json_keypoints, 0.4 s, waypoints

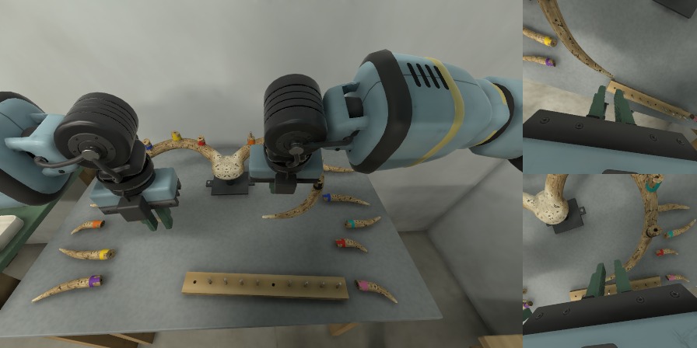R 480 -40 209, 31 -1 -95, -3 -100 0, 17. L 415 192 182, 1 1 -100, 15 -99 -1, 17. Base. Head 0 46. Camera 201 0 535, 70 0 -72, 0 -100 0
{"right": {"points": [443.5, -38.5, 322.7, 480.9, -21.0, 208.5, 479.8, -58.3, 208.6]}, "left": {"points": [414.0, 191.0, 302.4, 417.5, 173.8, 182.2, 411.9, 210.7, 182.6]}, "base": [0.0, 0.0, 0.000], "head": [-0.002, 0.798]}

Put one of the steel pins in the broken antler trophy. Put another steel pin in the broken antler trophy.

{"right": {"points": [308.0, -54.5, 209.2, 359.5, -44.2, 99.6, 353.2, -81.0, 99.6]}, "left": {"points": [362.3, 117.0, 209.9, 362.0, 99.3, 89.7, 362.9, 136.6, 90.0]}}
